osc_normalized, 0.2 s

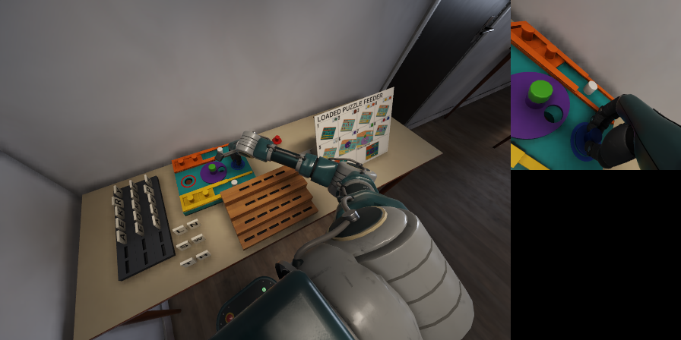R 574 -262 57, 0 0 -100, 99 -12 0, 12, tips 15 32 124, 24 58 125, 6 60 125, -10 43 56, -22 41 51. Base. Head -34 54. Camera 113 -46 695, 48 -33 -82, -57 -82 0

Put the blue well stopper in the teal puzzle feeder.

[0.002, -0.001, -0.028, 0.000, 0.000, 0.000, 0.99, 0.000, 0.000, 0.000, 0.000, 0.000, 0.000, 0.000, 0.000, 0.000, 0.000, 0.000, 0.000, 0.000, 0.000, 0.000, 0.000, 0.000, 0.000, 0.000, 0.000]
